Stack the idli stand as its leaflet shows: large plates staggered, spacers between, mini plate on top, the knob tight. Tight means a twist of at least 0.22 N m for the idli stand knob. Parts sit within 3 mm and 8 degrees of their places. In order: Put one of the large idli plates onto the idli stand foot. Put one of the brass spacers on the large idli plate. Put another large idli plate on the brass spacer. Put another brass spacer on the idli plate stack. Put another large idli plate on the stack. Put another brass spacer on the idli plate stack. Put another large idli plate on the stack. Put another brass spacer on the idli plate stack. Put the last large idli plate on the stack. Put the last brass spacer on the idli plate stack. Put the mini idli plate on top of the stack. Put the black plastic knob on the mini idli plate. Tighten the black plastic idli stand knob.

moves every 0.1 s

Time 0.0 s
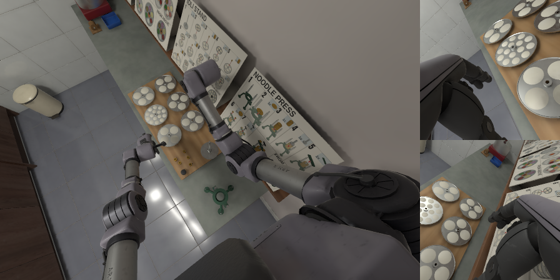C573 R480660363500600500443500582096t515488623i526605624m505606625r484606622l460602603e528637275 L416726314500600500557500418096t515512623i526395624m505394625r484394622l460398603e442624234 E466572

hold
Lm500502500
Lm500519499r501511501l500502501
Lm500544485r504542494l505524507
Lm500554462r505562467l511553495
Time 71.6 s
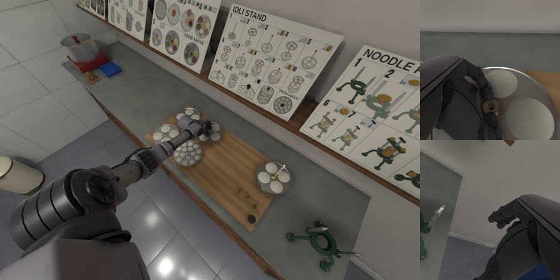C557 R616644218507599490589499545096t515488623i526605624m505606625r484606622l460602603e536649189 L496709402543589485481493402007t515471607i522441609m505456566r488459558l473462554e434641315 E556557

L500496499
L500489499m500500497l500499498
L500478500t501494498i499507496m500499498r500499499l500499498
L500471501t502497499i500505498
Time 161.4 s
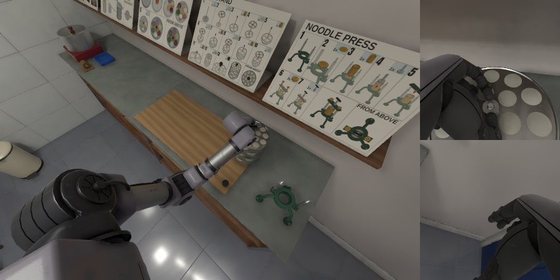C557 R620641216507599490589499545096t515488623i526605624m505606625r484606622l460602603e540646187 L552659363543589487483494402008t515470608i522440610m505455563r488457556l472460550e472645292 E556557

L500500500
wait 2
L500501500
L500502500
L500504500
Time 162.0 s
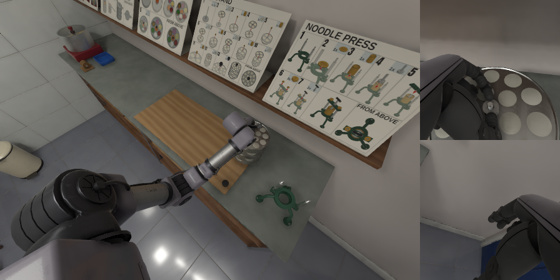C557 R620641216507599489589499545096t515488623i526605624m505606625r484606622l460602603e540646187 L552660363543589487483494402008t515470608i522440610m505455563r488457556l472460550e472645291 E556557

L500505501
L500505501
L500504500t502493498i499507497
Lt501498499i500502499
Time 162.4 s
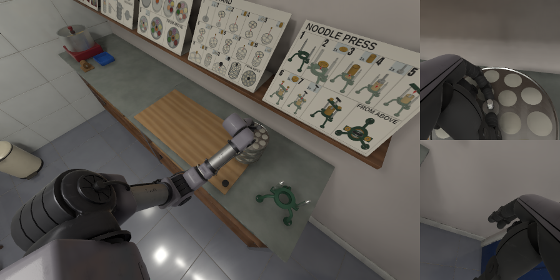C557 R620641216507599490589499545096t515488623i526605624m505606625r484606622l460602603e540646187 L552662363543589487483494402008t515471608i522440610m505455563r488457556l472460550e471645291 E556557

Lt500501500i500499500
hold
Lt500501500i500499500
Lt500501500
Lt499503500i500497499
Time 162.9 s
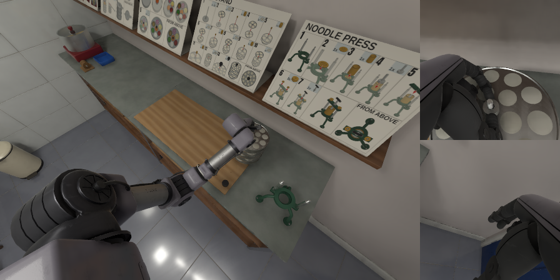C557 R620641216507599490589499545096t515488623i526605624m505606625r484606622l460602603e540646187 L552662363543589487483494402010t515472608i522438610m505455563r488457556l472460550e471646291 E556557

Lt500507501i501492499m500501503r500501503l500501503
Lt500507501i501493500m500501507r500502506l501502505
Lt500505500i500497500m500502507r500503507l501502506
Lm500500506r500501506l500501505
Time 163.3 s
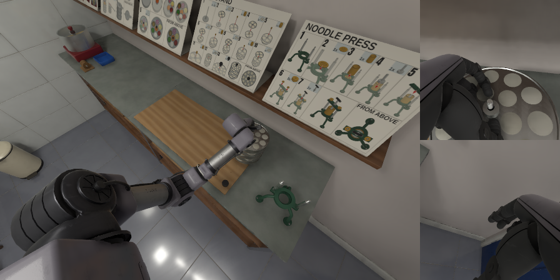C557 R620641216507599490589499545096t515488623i526605624m505606625r484606622l460602603e540646187 L552662363543589487483494402020t515479609i523431610m505457569r489460561l473462555e471646291 E556557

Lt500499500m500500505r500500505l500501504
Li500501500
Lt501495499i500504498m500500501r500499500l500500501
Lt501492498i500507497m500500497r500500497l500500498
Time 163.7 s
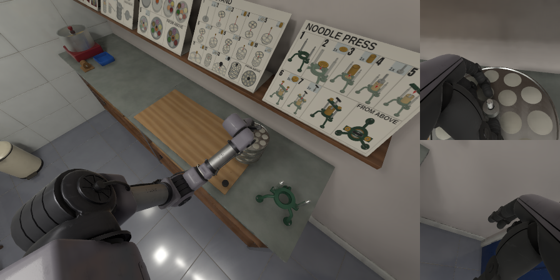C557 R620641216507599490589499545096t515488623i526605624m505606625r484606622l460602603e540646187 L552662363543589487483494402018t516478608i523433609m505457574r489460566l473463559e471646291 E556557

Lt501491498i500507497r500500497
L500499500t500503501i501493502m500500501r500501502l500500501
L500496500t499507502i501490503m500500503
L499493501t499508501i501491502
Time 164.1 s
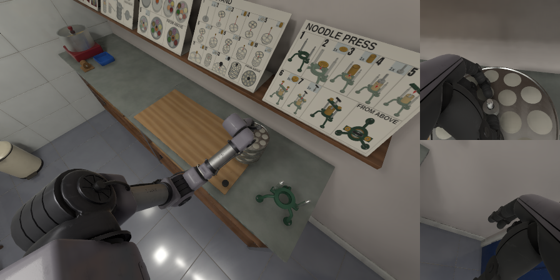C557 R620641216507599490589499545096t515488623i526605624m505606625r484606622l460602603e540646187 L552662363543589487483493402017t516476608i523431609m505457573r489460566l473463559e471645291 E556557

L494491503t499503500
L487488505t500501500i500499500
L477484509
L472481512
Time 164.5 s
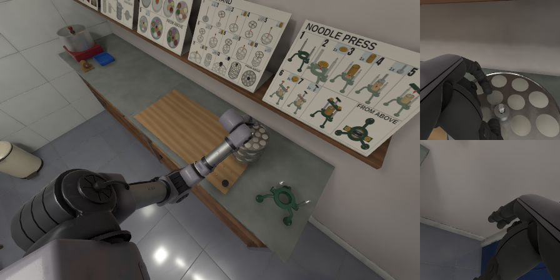C557 R620641216507599490589499545096t515488623i526605624m505606625r484606622l460602603e540646187 L547657365543589487483494402022t515479609i523428610m505457574r489460566l473463560e467645295 E556557

L474483511
L482488507
L492495503
hold
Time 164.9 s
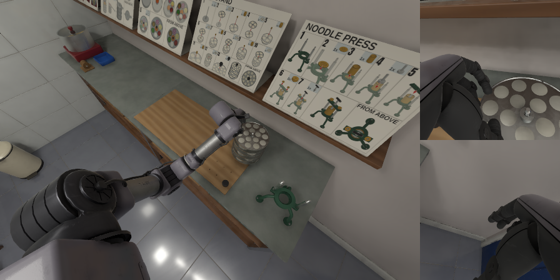C557 R620641216507599490589499545096t515488623i526605624m505606625r484606622l460602603e540646187 L539652368543589487483494402022t515479609i523428610m505457574r489460566l473463560e460645300 E556557

hold
L500500500
Lt500500501i500499502m500500501
Lt500506508i501491510m500498513
Lt500518515i502479516m500486535
Lt500526513i502472511m500456546
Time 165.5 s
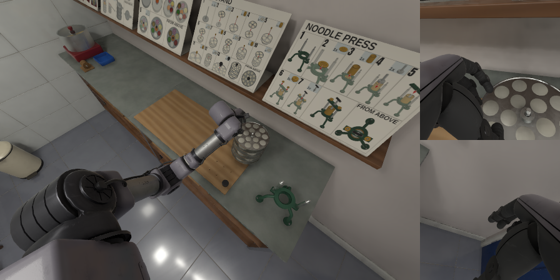C557 R620641216507599490589499545096t515488623i526605624m505606625r484606622l460602603e540646187 L539652369543589487483494402036t515487618i524416622m505455592r489460566l473463560e460645301 E556557

Lt500525505i502478503m500447534
Lm500454514
Lm500476501
Lt500503500
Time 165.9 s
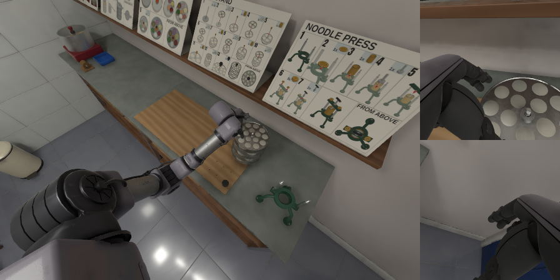C557 R620641216507599490589499545096t515488623i526605624m505606625r484606622l460602603e540646187 L539652369543589487483494402096t515510623i526395625m505400626r489460566l473463560e460645301 E556557

hold
Lm500499500
Lt500498500i500502500m500502500
L498500497500501501500t500495501i500505500m500506500
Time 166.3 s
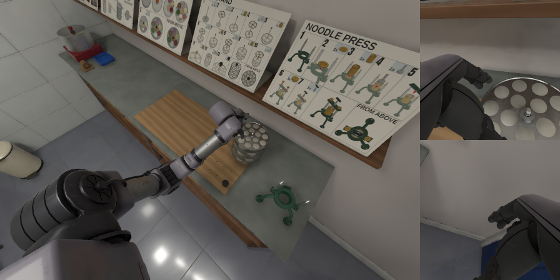C557 R620641216507599490589499545096t515488623i526605624m505606625r484606622l460602603e540646187 L539652369543589487483494402096t515512623i526397625m505395625r489460566l473463560e460645301 E556557

L496500493501504501500t500492501i499507500m500509500
L491499485503508502500t500490501i499508499m500510500
L486499478504512503500t500489501i499509500m500511501
L482499472504515504500i499510500m500511501
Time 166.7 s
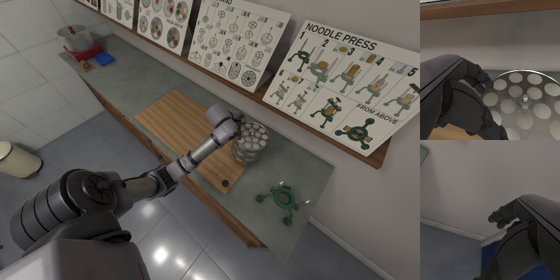C557 R620641216507599490589499545096t515488623i526605624m505606625r484606622l460602603e540646187 L536651363539591486473497404078t515501626i525408625m505407625r489460566l473463560e455646299 E556557

L481499468505517504500t500496499i499510500m500511500
L480498466506518504500t500498499i499510500m500511500
L479499466506519505500t500495499i500505500m500505499
L479500466506519505500t500491500i500504500m500504500
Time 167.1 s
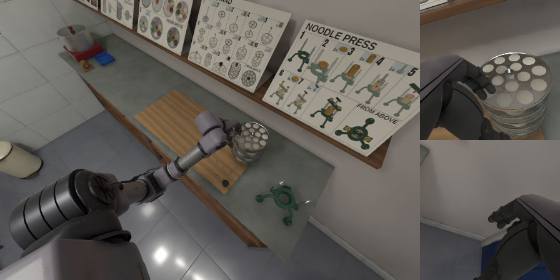C557 R620641216507599490589499545096t515488623i526605624m505606625r484606622l460602603e540646187 L527651350530594485451502413060t515495625i524420625m505420625r489460566l473463560e443649295 E556557

L480502466505519505500t500490500
L484510468505519505500t500499500i500503500m500503500r500500499
L488519471506520505500t500501500i500501500m500501500
L494531473506520505500t500499500
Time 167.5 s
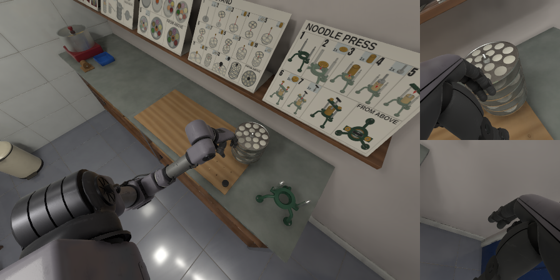C557 R620641216507599490589499545096t515488623i526605624m505606625r484606622l460602603e540646187 L521654338520597486432504427051t515488625i523422625m505422625r489460566l473463560e433650288 E556557

L498539477506519505500i500501500m500501500
L501544479505518505500t500491499i500504499m500504499r500499499l500500498
L501547479506518505500t500498500i500499500m500499500r500500501l500499500
L501547480506519505500i500498500r500500501l500500501
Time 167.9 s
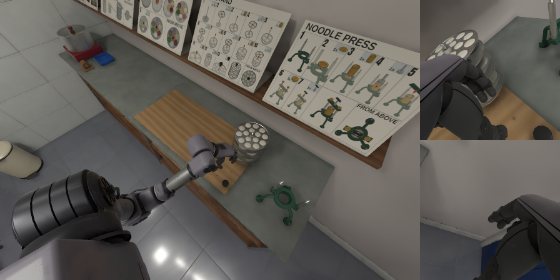C557 R620641216507599489589499545096t515488623i526605624m505606625r484606622l460602603e540646187 L519670329510599490414504448044t515483624i523425625m505425625r489460565l473462559e433654275 E556557

L502547480506519505500t500502500l500500501
L502542482505517504500
L501537484505514503500
L500527488504510502500
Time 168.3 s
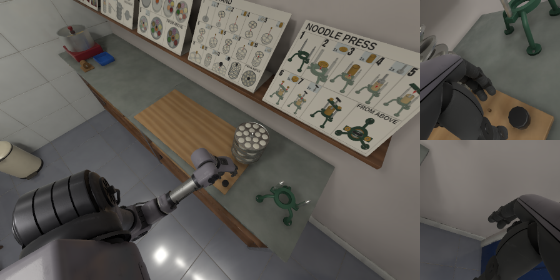C557 R620641216507599489589499545096t515488623i526605624m505606625r484606622l460602603e540646187 L520690320502600498403501474048t515485624i523422625m505422625r489460566l473462560e435655265 E556557

L500517493502507502500
L501508497
hold
hold
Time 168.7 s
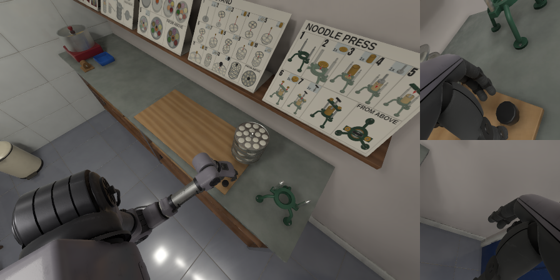C557 R620641216507599490589499545096t515488623i526605624m505606625r484606622l460602603e540646187 L520695318500600500402500480048t515485624i523422625m505422625r489460566l473462560e436655262 E556557

hold
L500501498t500498500m500501500
L500504495t500493500i500503500m500503500r500500499l500500499
L499509493t500498500i500501500m500501500r500499500l500501500
L499513494i500501500r500500501l500500501
